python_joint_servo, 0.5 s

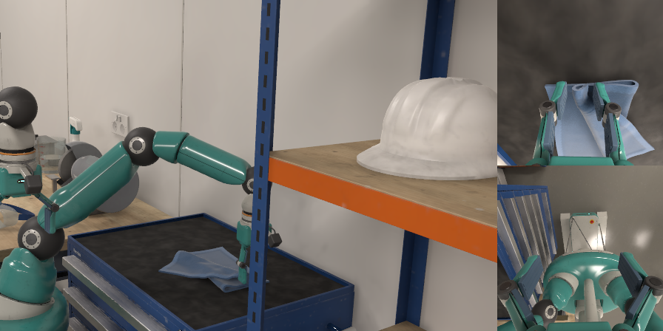R joints -42 36 56 -15 102 41, 438 31 1195, 0 0 -100, 0 -100 0, 96. L joints 42 25 71 -16 72 -48, 398 588 990, -1 0 -100, -16 -99 1, 36. Torso joints 530. Camera 1561 -313 1597, -78 59 -22, 59 80 4
right.servo_j([-0.740, 0.623, 0.979, -0.261, 1.774, 0.718])
right.gripper.move(0.096)
left.servo_j([0.736, 0.428, 1.240, -0.273, 1.253, -0.841])
left.gripper.move(0.036)
torso.move(0.530)

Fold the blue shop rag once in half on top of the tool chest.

right.servo_j([-0.740, 0.620, 0.984, -0.261, 1.772, 0.719])
left.servo_j([0.725, 0.304, 1.328, -0.272, 1.275, -0.840])
